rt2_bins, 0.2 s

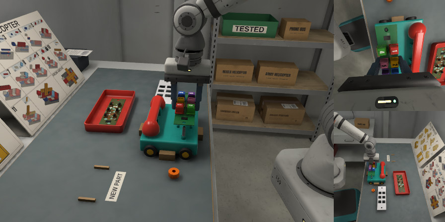R 427 -139 111, -1 0 -100, 98 -20 -1, 50. Camera 547 510 464, -9 -86 -49, -100 10 2

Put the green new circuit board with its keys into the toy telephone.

0 128 128 125 128 128 128 158
